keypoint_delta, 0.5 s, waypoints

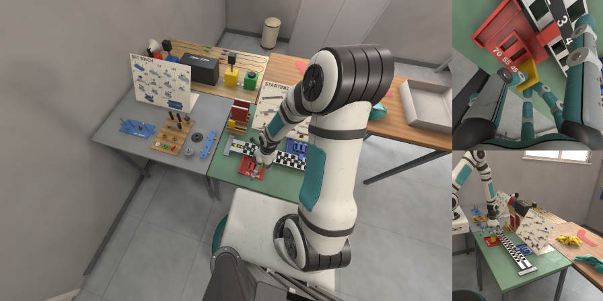R 195 827 353, 7 100 -3, 95 -7 -31, 9, tips 0 -13 146, 100 -33 140, 7 10 145, -7 10 145, -100 -32 140. Base. Camera 925, 0 89 46, 100 0 0

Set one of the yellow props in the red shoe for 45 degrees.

R500505499509499497493501502t500511494i500500500m498493497r502493497l500500500 B500500500
